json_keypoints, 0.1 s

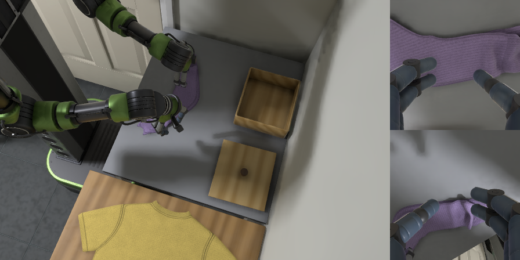R 433 -51 117, 4 1 -100, -62 -79 -3, 38, tips 0 -28 145, 12 27 146, -12 27 147. L 406 167 68, 0 1 -100, -2 100 1, 45, tips 0 31 146, 12 -30 147, -12 -30 146. Base. Camera 644 -493 1225, -11 37 -92, 95 30 1
{"right": {"points": [428.3, -52.2, 237.2, 450.8, -28.6, 118.1, 414.9, -74.3, 116.4], "thumb": [0.0, -28.3, 145.4], "index": [11.5, 27.2, 146.4], "middle": [-11.5, 26.8, 147.0]}, "left": {"points": [406.8, 165.6, 187.5, 405.8, 198.9, 67.8, 407.1, 134.3, 67.2], "thumb": [0.0, 31.4, 145.6], "index": [11.5, -30.1, 146.5], "middle": [-11.5, -30.4, 146.5]}, "base": [0.0, 0.0, 0.000]}

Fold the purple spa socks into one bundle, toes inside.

{"right": {"points": [493.7, -65.8, 263.2, 520.7, -42.7, 145.0, 484.1, -87.8, 142.1], "thumb": [0.0, -28.6, 145.0], "index": [11.5, 27.1, 146.4], "middle": [-11.5, 26.7, 147.0]}, "left": {"points": [419.9, 101.7, 183.8, 425.8, 133.3, 63.8, 413.6, 70.0, 63.8], "thumb": [0.0, 31.9, 145.6], "index": [11.5, -30.3, 146.4], "middle": [-11.5, -30.5, 146.8]}, "base": [0.0, 0.1, 0.000]}
